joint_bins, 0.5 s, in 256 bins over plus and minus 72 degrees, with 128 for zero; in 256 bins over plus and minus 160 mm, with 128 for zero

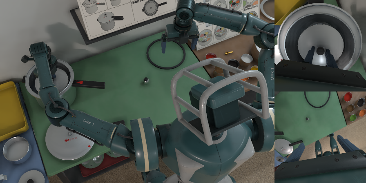R joints 129 10 -98 79 128 -97 68, 416 6 365, 0 0 -100, 0 -100 0, 110. L joints 92 61 -91 52 -91 92 49, 506 564 139, -1 2 -100, 85 -52 -2, 36. Torso joints 378. Base. Camera -318 295 1307, 51 -9 -86, -16 -99 0

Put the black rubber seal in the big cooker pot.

128 128 128 128 128 128 128 255 135 128 130 129 126 137 129 82 128 128 128 128
